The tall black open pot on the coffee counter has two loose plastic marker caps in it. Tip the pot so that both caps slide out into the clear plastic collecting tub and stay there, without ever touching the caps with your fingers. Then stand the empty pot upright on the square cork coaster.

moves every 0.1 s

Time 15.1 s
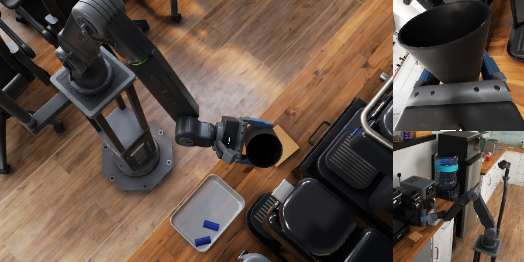C570 R544706318599515491485549414079

R516507517483495502500
R516508517483495502500
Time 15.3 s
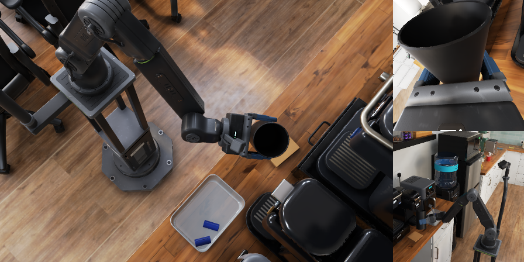C570 R547708322599515493487537408079

R516507516483495501500
R515508514483494501500
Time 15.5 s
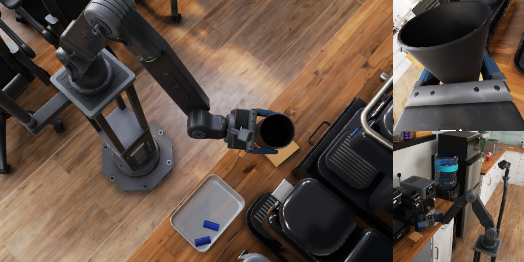C570 R551709325599516494491525404079

R514508512483495502500
R512507511484495502500
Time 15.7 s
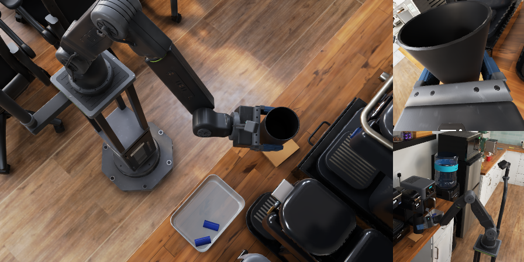C570 R554711328599516496494513401079

R509507509487496501500
R505504505492497500500
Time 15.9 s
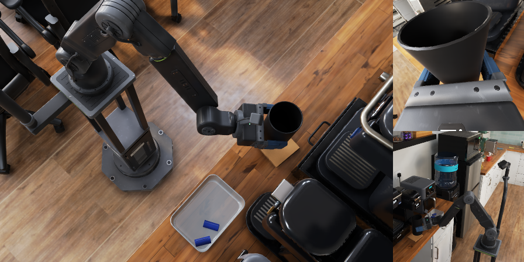C570 R556713330599517498497503400079

hold
R500500499500500500500
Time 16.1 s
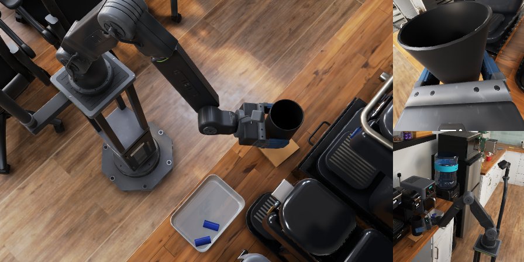C570 R556713330599517498498500400079

hold
hold
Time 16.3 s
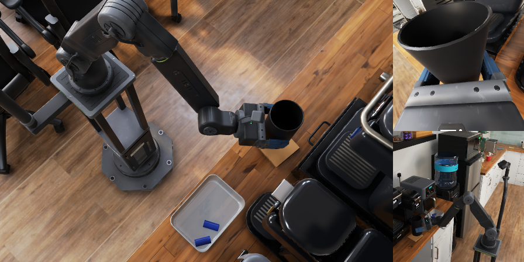C570 R556713330599517498498500400079

hold
R505509495
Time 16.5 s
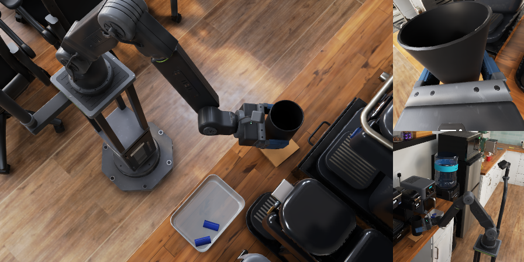C570 R556713330599517498498500400079

R511519489
R510523490
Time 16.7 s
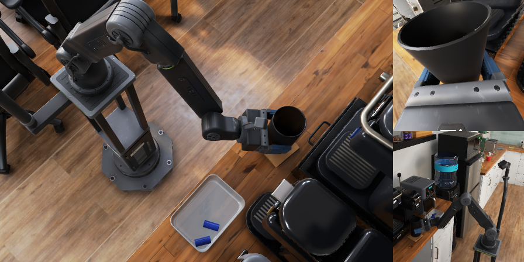C570 R559718327599517498498500400079

R506519494
R502514497
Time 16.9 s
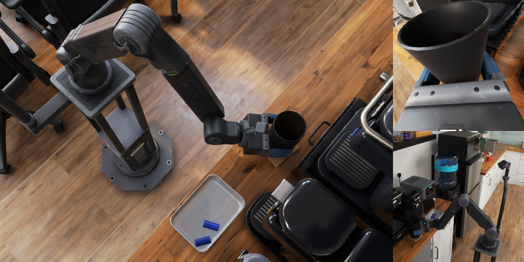C570 R560722326599517498498500400079

R501509498
R500504500
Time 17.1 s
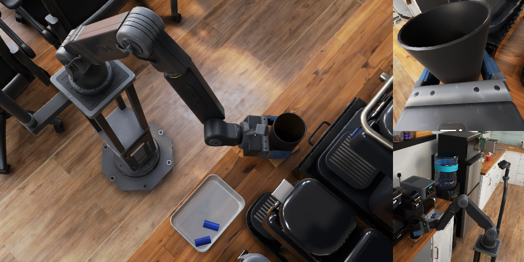C570 R560724326599517498498500400079

hold
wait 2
R500501500500500500515
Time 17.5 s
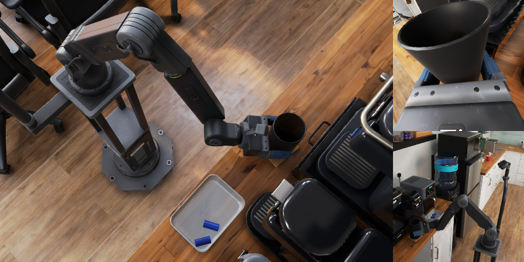C570 R560724326599517498498500400079

hold
hold
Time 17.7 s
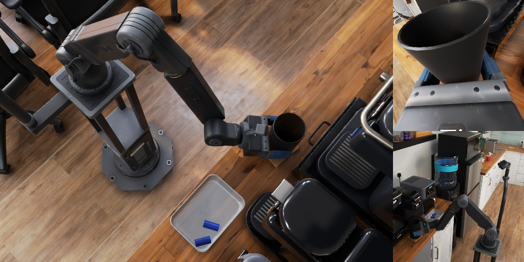C570 R560724326599517498498500400084

hold
hold
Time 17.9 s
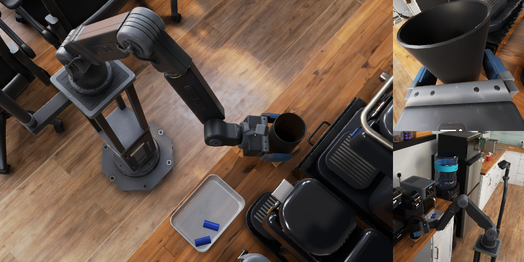C570 R560724326599517498498500400094

hold
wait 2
R487498500
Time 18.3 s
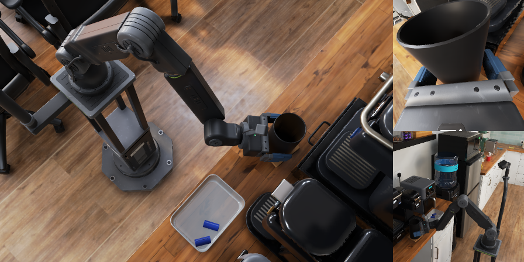C570 R560724326599517498498500400094

R473495500500500501500
R463491500500500504500
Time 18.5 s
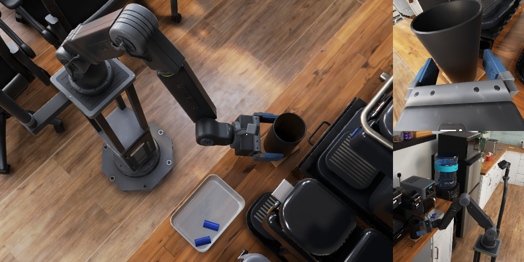C570 R553722326598518498498500400094

R460489501500500508500
R459486501500500510500
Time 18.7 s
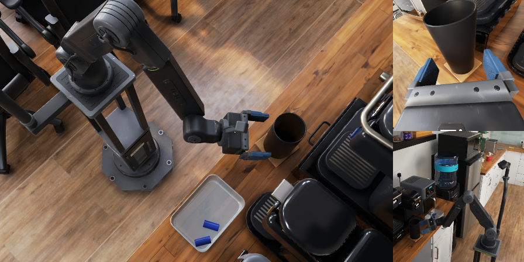C570 R544720326597525498498500400094

R461483501500500511500
R467482500500500510500
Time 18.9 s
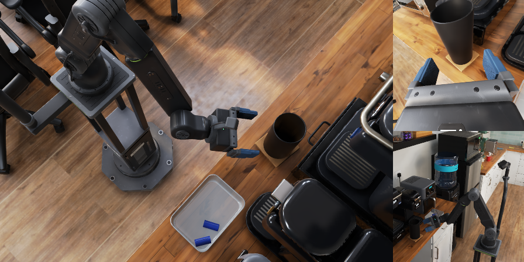C570 R536716327595532498498500400094

R474483500500500508500
R486489500500500505500
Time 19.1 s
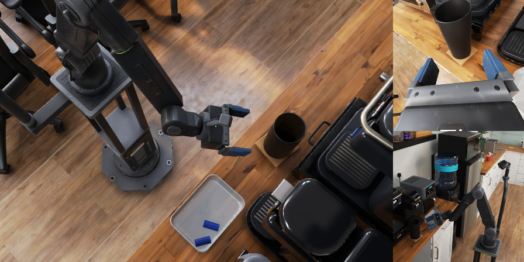C570 R531713327593537498498500400094

R495496500
hold
